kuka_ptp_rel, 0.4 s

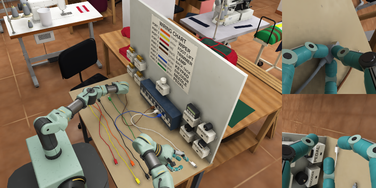R joints 120 42 -104 128 105 -124 -28, 536 -255 284, 70 -37 -62, -55 28 -79, 33, tips 0 -26 152, 20 11 146, -20 12 146. L joints 76 40 -94 36 68 -92 -52, 601 658 22, 0 78 -63, 1 63 78, 10, tips 0 13 147, 13 -3 143, -13 -4 143. Torso joints 299. Base. Camera 35 -682 1287, 39 63 -68, 86 -51 2

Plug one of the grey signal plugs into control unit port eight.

R: PTP_REL {A1 0.04, A2 0.03, A3 -0.01, A4 0.06, A5 0.03, A6 -0.02, A7 0.05}
R: GRIP(32.6)
L: PTP_REL {A1 3.63, A2 3.81, A3 0.88, A4 12.98, A5 2.40, A6 -11.56, A7 5.30}
L: GRIP(0.0)
